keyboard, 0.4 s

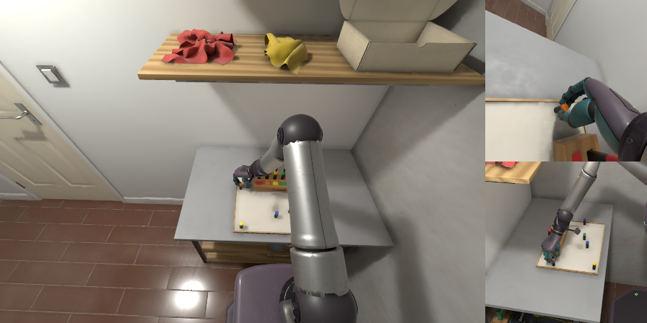R -7 821 555, 0 100 0, -85 0 53, 10, tips 15 34 124, 24 59 125, 7 58 126, -10 40 64, -21 39 58. Base. Camera 867, 0 76 65, 100 0 0

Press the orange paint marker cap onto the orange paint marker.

> d8 r65 w2 e1 x10 index 0 -3 -1 middle -1 -1 -1 ring 0 0 -3 little 0 1 -1
